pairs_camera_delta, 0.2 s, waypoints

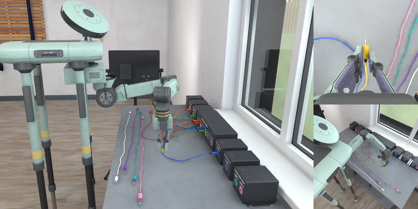R 26 192 1191, 1 96 28, -99 4 -11, 10. Base. Camera 597, 0 -96 -29

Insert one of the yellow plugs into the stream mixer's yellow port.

position x=+29 y=-16 z=+44 rotation rx=+0.0 ry=-17.4 rz=-5.0 grip=-10 | base forward=+0 left=+0 turn_left=+0.0
